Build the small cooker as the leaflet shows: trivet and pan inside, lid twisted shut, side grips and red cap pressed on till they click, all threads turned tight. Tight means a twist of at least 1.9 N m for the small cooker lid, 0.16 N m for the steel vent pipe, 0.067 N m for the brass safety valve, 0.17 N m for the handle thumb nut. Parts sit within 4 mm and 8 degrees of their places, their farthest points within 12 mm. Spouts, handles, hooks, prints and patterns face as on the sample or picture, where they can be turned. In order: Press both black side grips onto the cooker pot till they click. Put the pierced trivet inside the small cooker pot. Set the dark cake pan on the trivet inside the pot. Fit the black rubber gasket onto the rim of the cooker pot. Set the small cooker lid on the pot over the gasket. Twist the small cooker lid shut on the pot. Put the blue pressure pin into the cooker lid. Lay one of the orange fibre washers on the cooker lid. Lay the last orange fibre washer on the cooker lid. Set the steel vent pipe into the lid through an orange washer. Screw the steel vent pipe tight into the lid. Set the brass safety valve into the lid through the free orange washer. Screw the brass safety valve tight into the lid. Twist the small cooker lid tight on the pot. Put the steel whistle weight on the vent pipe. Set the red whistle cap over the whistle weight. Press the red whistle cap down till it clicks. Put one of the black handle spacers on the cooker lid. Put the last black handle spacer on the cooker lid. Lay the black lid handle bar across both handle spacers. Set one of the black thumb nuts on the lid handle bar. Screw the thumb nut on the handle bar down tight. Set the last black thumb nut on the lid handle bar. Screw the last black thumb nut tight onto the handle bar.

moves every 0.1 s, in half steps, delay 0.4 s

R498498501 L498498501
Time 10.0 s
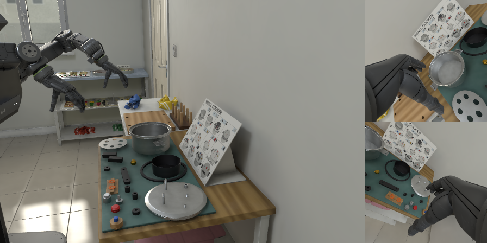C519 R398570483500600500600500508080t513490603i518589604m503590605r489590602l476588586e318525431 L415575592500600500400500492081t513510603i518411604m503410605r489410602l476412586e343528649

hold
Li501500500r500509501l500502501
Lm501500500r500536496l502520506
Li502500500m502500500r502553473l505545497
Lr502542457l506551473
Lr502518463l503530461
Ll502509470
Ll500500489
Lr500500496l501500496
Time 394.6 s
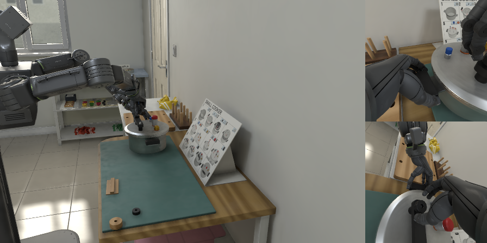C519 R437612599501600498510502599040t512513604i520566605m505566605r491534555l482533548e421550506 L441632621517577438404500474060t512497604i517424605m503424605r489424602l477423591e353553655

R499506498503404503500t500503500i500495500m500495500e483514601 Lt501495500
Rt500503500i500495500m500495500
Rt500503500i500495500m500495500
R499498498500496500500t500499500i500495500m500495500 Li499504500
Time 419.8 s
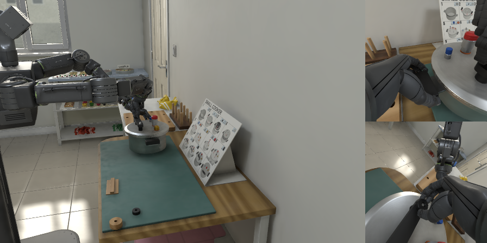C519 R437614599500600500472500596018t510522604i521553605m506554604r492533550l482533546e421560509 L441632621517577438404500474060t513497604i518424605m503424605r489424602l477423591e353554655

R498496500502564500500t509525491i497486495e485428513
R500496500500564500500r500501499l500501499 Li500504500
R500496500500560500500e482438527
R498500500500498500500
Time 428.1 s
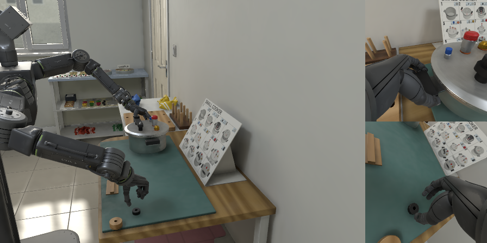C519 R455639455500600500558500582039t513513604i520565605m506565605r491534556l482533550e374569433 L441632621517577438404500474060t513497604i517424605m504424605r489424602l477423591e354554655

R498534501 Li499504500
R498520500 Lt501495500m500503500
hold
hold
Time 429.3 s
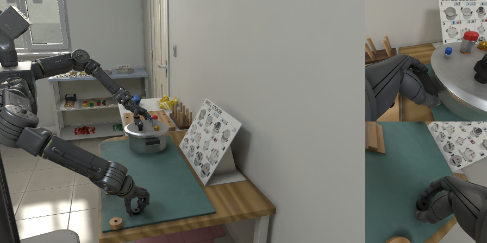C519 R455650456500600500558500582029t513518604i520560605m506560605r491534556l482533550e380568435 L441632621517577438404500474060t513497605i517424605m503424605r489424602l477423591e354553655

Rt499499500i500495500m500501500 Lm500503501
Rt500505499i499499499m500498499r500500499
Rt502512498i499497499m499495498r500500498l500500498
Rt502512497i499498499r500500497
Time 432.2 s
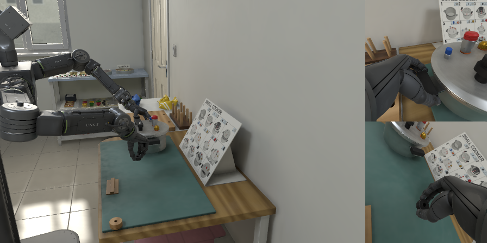C519 R450622508500600499558501582019t513522604i520552605m506554606r491536547l482535543e387564439 L441632621517577438404500474060t513497605i518424606m503424606r489424602l477423591e354553655

R484466632
R483468634t502515496m499491496 Li500504500
R485470634
R485472636 Lm500502500
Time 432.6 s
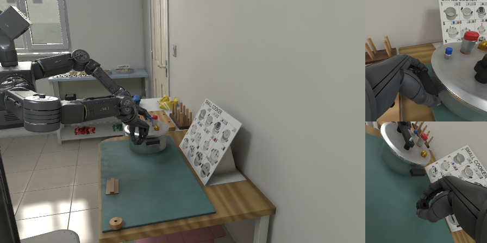C519 R448616531499600500558501582019t513522604i520552605m506554606r491536547l482535543e400560450 L441632621517577438404500474060t513497605i518424606m503424606r489424602l477423591e354554655

R486476632e556476614
R485484628e547480614 Li499503500
R485496607e536488601
R490510578e524498573
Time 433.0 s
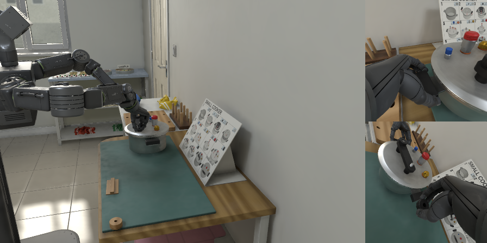C519 R447611553499600499558501582019t513521604i520552605m505554605r491536547l482535543e411555466 L441632621517577438404500474060t513497605i518425606m503425605r489424602l477423591e354553655

R493516546
hold
hold
hold
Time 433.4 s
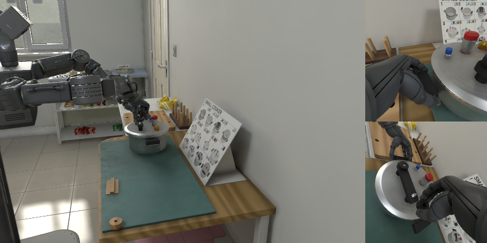C519 R444609574499600499558501582019t513521604i520552605m505554605r491536547l482535543e418553483 L441632621517577438404500474060t513497605i517424605m503424605r489424602l477423591e353554655

Lt501496500
hold
hold
Lt500496500i500503500
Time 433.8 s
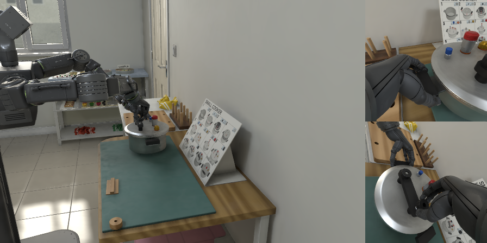C519 R444611578500600500558500582019t513521604i520552605m505554605r491536547l482535543e419553485 L441632621517577438404500474060t513497605i517424605m503424605r489424602l477423591e353554655

Lm499502500
R497500497
hold
Li501503500
Lm500502500
R498498500 Lm501502500
Lt500495500
hold
R496500501500500498500 Li499503500
R496500501499500498500
R496502501
R496502501
R498506500
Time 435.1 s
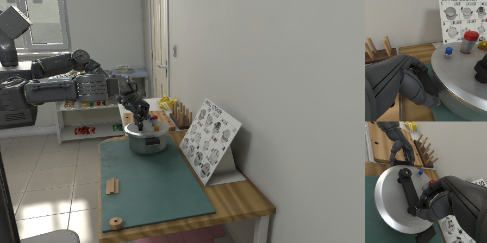C519 R444611578500600500558500582019t513521604i520552605m505554605r491536547l482535543e419553485 L441632621517577438404500474060t513497604i518424605m503424605r489424602l477423591e353554655

R498510500
R498512500
R496514499
R496510499
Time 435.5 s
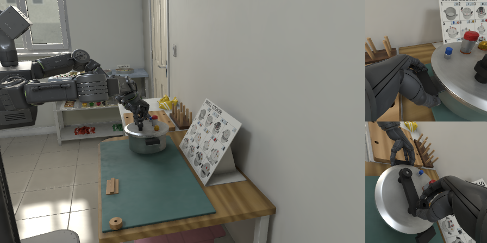C519 R444612578501600499558500582019t513521604i520552605m505554605r491536547l482535543e419553486 L441632621517577438404500474060t513497604i518424605m503424605r489424602l477423591e353554655

Lm500502499
hold
hold
R499502498500536500500t501518495i498493498m499490497 Lm500502500
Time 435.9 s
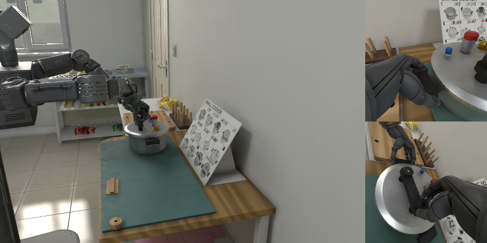C519 R444614578501600499558500582019t513522604i520552605m505554605r491536547l482535543e419555486 L441632621517577438404500474060t513497604i518424605m503424605r489424602l477423591e353554655

R499500496501572502500t502526490i498488496m499487494
R499500496502600500500t502527490m499486494e509496549 Lt501495501
R497500495502612500500i498487495m500485493e508482570 Li500504501
R495502497500614498500t502526490e503452593
R495502497500616498500t502520493i498490497m500488495e494432616 Lm500502501
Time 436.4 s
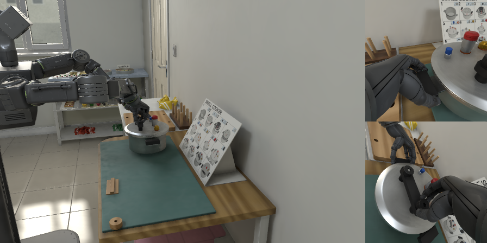C519 R444614578500600499565500576018t513522604i520553605m505554605r491536547l482535543e419555487 L441632621517577438404500474060t513497604i518424605m503424605r489424602l477423591e353554655

R495502497498616500500t501507498i499497499m499495498e481418625
R497502495498612500500t501499500i500501500m499499500e471424627
R499500496499580498500t500498500m499500500e471442596
R499498498499534498500t500499500m499499500e477458554 Lt500495500
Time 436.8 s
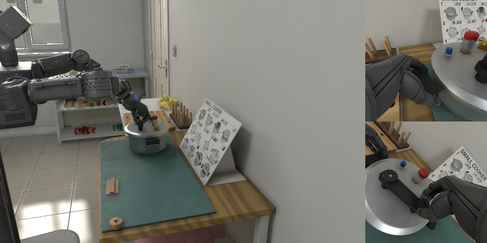C519 R444614578499600501597501523017t513524604i521553605m506555605r491536547l482535543e420548500 L441632621517577438404500474060t513497605i518425606m503424605r489424602l477423591e353553655

R497490495499470498500t500499500i500499500m499499500e487462495
R495486495498414500500t500496500i500503499m500503499e495470441 Li499503500
R497486495500378500500t500490500i500512499m500510499r500500501l500499503e510506394 Lm499502499
R499490498500364500500i499513499m501509499r500498505e517534375
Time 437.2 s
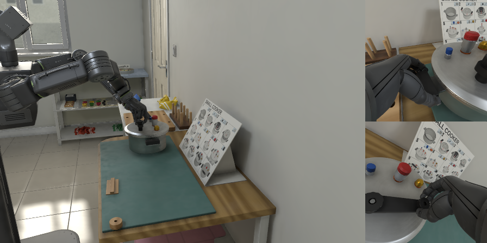C519 R444614578500600501594500467022t513522604i521555605m505557606r491536547l482535543e416537516 L441632621517576438404500474060t513497605i518424606m504424606r489424602l477423591e353554655

R504492499500360500500t499495500i499508500m501505500r500499504l501499505e513542384
R506494501502360500500i499501500l500500503e507548399 Lt500495500i500504500
R503494503502366499500i499498501r500500502l500500502
R499494504504372499500l500500501 Lt500495500i500504499m501502500
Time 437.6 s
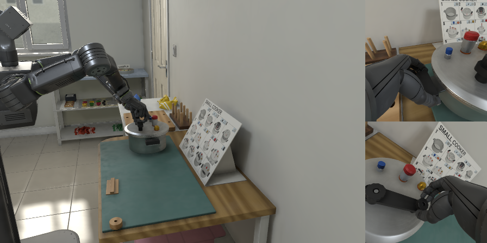C519 R444613578499600500599501514035t513515604i521563605m505564605r491536548l481534544e416536503 L441632621517577438404500474060t513497605i517424606m503424605r489424602l477423591e353554655

R497496503504376499500r500500502l501500501e512578466
R491498502504376499500r500499503l501499502
R492502498504370501500t500502500i500499500
R493504496503364503500t501510499i500495499m500496499r501500500l501500500 Li500504501
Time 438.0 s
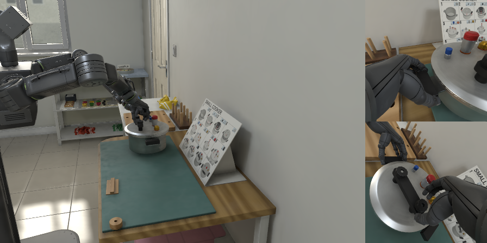C519 R444612578499600498559502581041t512512604i520567605m505566605r491534552l481534548e417543489 L441632621517577438404500474060t513497604i517424605m503424605r489424602l477423591e353554655

R497506497503358503500t500503500i500497500m500498500r500500501l500500501
R501508496503356503500t500503500i500495500m500496500e513546612
R500506498503384503500t500502501i500496500m500496501r500500501e506514608 Le503500497
R498502500503430503500i500495500m500496501 Lm500503500
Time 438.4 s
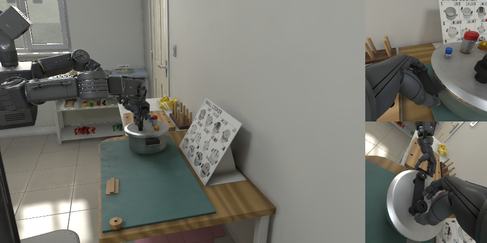C519 R444613578501600497490503600039t513513604i520565605m505566605r491534555l482533550e420558490 L441632621517577438404500474060t512497604i517424604m503424605r489424602l477423591e353554655

R498500500t500503500i500495500m500495500
Rt500504500i500495500m500494500l500500499
Rt499500500i500495500m500494500
Ri501500500m500495500
